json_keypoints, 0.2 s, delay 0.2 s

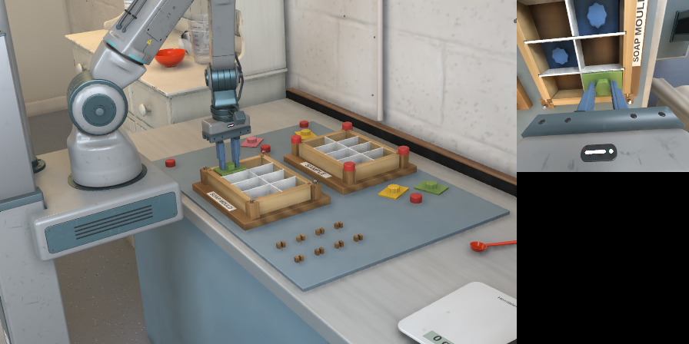R 397 93 79, 0 0 -100, -100 1 0, 26. Base. Camera -344 -1343 742, 46 80 -39, 85 -52 -5
{"arm": {"points": [396.4, 93.2, 199.0, 419.6, 92.9, 79.1, 373.6, 93.2, 79.0]}, "base": [0.0, 0.0, 0.000]}

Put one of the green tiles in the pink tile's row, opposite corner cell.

{"arm": {"points": [396.1, 93.0, 170.9, 414.4, 92.7, 51.0, 378.0, 93.0, 50.9]}}
